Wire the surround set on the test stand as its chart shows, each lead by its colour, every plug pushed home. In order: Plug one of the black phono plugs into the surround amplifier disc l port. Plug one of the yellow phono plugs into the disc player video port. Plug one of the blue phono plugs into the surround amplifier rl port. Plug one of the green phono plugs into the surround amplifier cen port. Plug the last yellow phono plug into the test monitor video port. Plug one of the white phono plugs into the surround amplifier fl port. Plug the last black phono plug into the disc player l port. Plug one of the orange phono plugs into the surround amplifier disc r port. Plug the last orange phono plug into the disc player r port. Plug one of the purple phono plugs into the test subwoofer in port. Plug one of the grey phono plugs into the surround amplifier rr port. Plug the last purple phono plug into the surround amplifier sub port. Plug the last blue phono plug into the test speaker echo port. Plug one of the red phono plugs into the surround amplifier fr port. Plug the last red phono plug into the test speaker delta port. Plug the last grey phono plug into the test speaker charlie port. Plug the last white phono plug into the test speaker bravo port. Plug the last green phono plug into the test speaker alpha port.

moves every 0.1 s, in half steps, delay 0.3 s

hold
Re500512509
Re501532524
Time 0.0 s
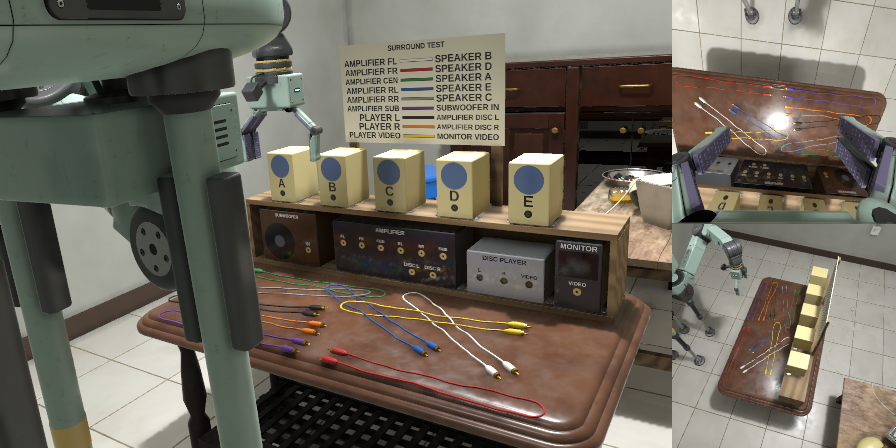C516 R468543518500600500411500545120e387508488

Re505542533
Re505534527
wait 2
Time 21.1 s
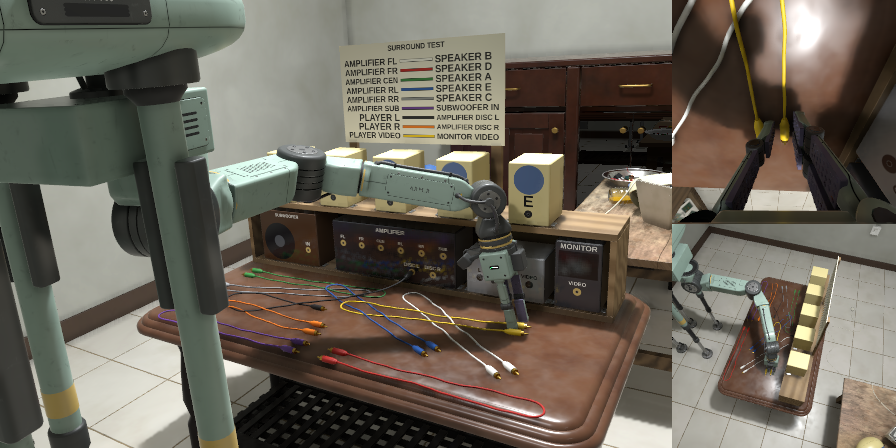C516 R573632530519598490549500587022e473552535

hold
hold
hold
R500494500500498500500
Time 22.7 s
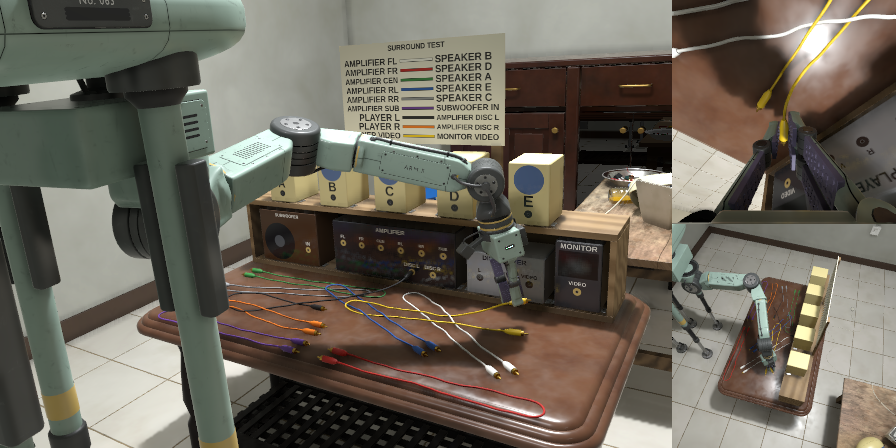C516 R573620530523597505478500597010e472539535

R519506520502440499500
R520506521502452499500
R518504522502470499500
R513502518502484499500
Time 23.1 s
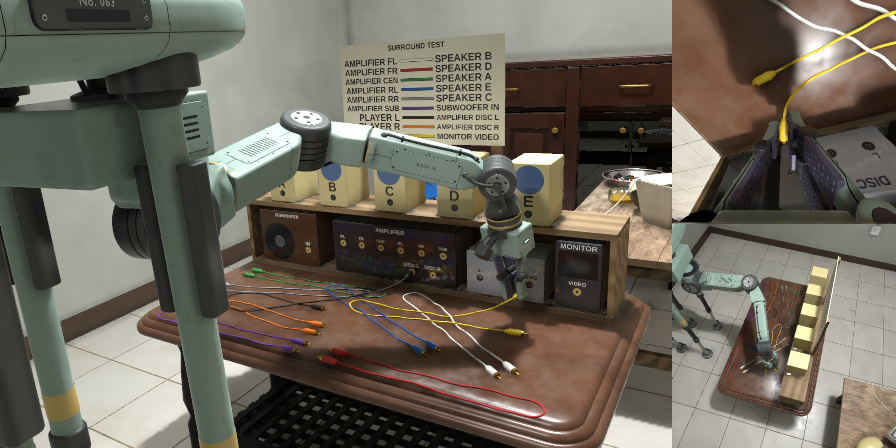C516 R576619535518597516434500575010e478536531

R506502508
hold
hold
hold
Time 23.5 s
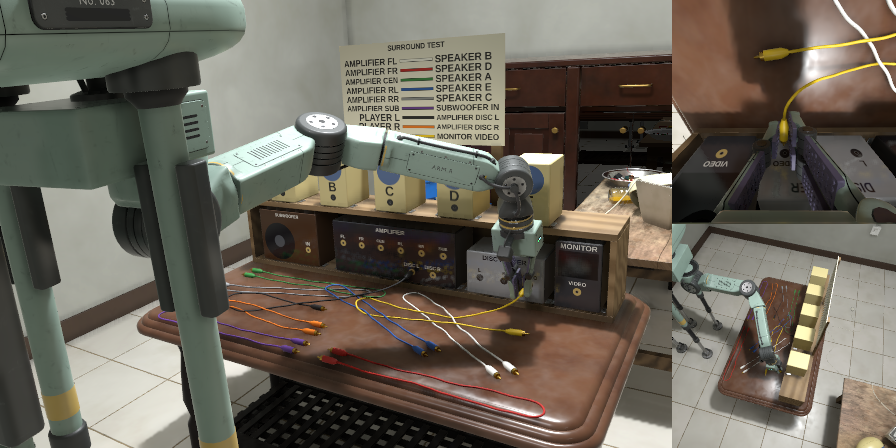C516 R580620539514597521417500555010e484538528

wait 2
R501500502
R504500507
R505500509
R506500508
R507498510
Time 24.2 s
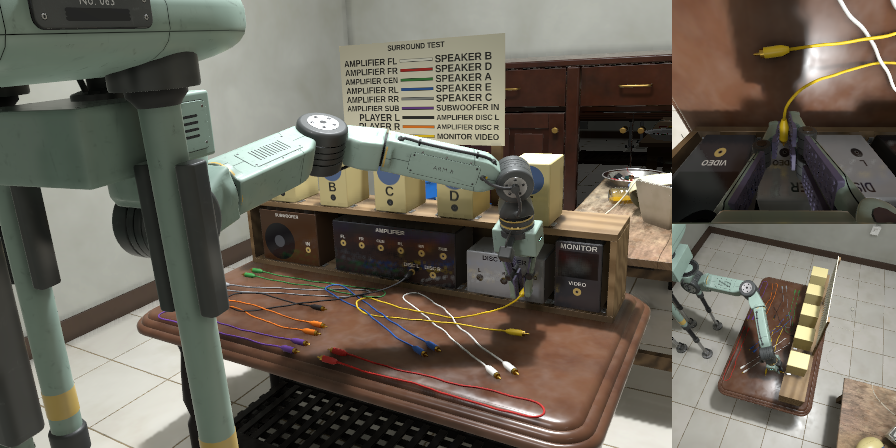C516 R580620539514597521416500555010e484538528

R507500510
R505500511
R505498511
R509496509499500498500
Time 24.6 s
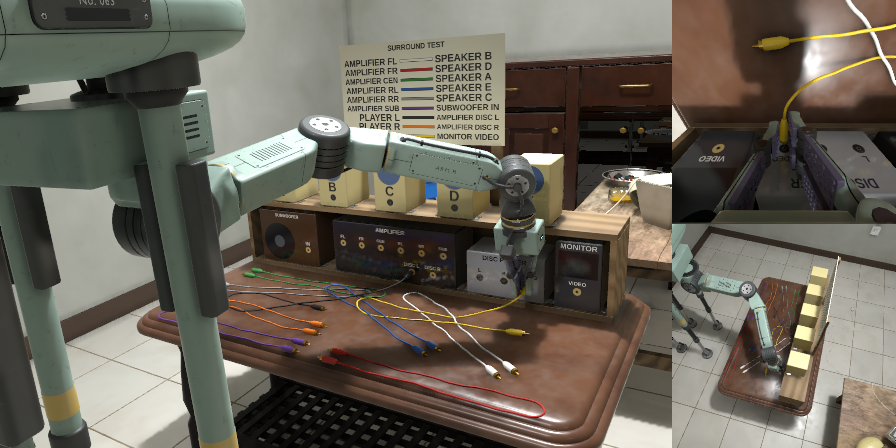C516 R582620541514597521417500555010e485539527

R509496509
R510496511
R509496513
R509496513
